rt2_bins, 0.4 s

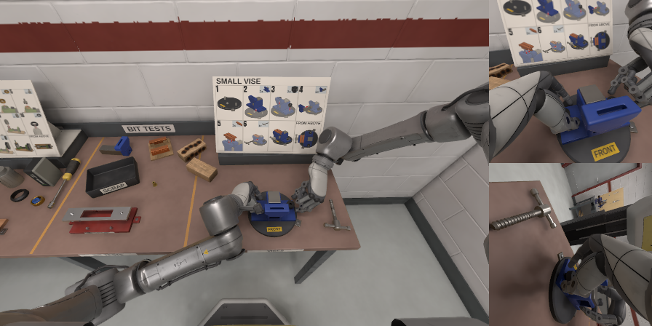R 473 -185 46, -4 56 -83, -100 -1 4, 19, tips 14 26 134, 17 75 135, 7 47 80, -11 44 71. L 469 -60 48, 4 -53 -85, -100 -5 -2, 18, tips 15 -26 134, 16 -75 136, 7 -47 80, -11 -43 72. Base. Camera 131 -6 661, 65 0 -76, -1 -100 0

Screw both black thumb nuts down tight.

0 122 150 129 127 128 152 210 128 128 128 128 128 128 128 128 128 128 128 128 121 151 127 127 129 152 211 128 128 128 128 128 128 128 128 128 128 128 128 128 128 128
